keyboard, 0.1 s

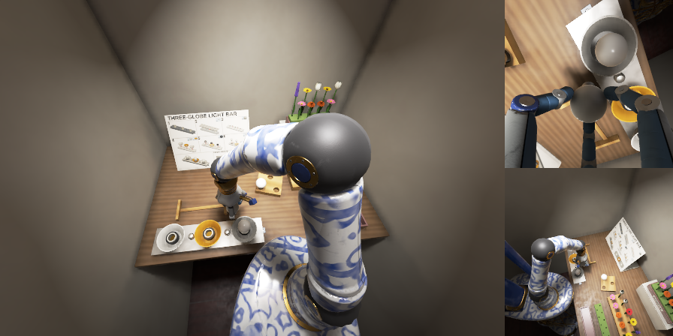R -80 637 300, 0 100 1, -80 1 -60, 47, tips 0 -32 146, 27 16 146, -27 16 146. Base. Camera 778, 0 79 61, 100 0 0

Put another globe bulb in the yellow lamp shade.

> a15 f1 s11 q11 x15
